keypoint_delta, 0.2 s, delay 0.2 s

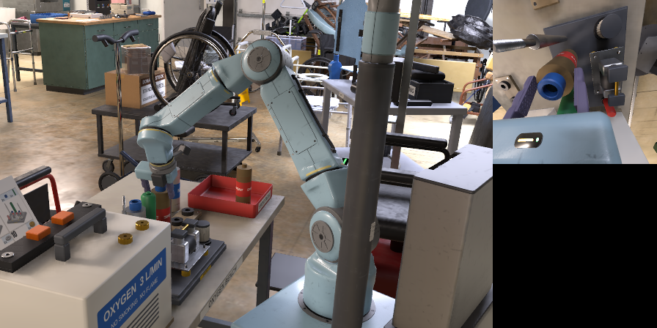R -185 551 1343, 12 94 32, 95 -1 -32, 60. Base. Camera 735, 1 32 95, 100 -4 0

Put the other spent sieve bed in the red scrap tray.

R498501500538499488462500514
